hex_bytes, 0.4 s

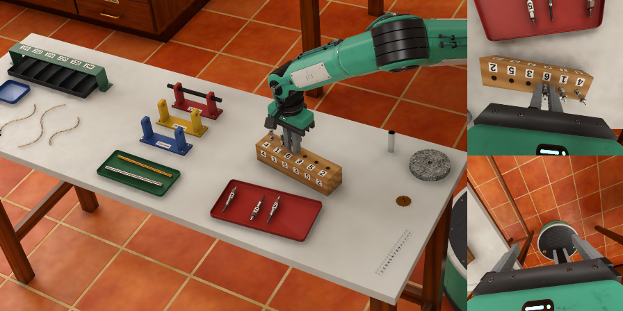R 294 1131 1857, 0 100 0, 65 0 76, 110. L -4 1325 1452, 0 100 -1, -74 0 67, 13. Camera 1398, -8 68 73, 99 12 0

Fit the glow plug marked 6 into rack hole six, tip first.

8018028008008008010008027FE80B8087F9802C72
